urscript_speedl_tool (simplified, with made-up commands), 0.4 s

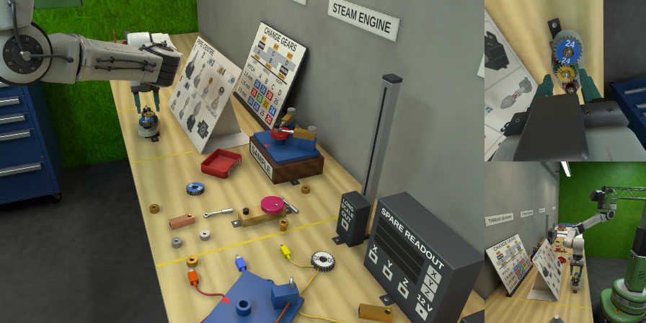R -336 596 1287, 0 100 0, -96 0 -26, 54. Base. Camera 683, 0 54 84, 100 0 0

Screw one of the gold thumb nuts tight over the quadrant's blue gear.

speedl(in_tool([0.152, -0.068, -0.068, 0.00, 0.01, -0.12]), a=5)
rq_move(151)
set_base([0.000, 0.000, 0.000])
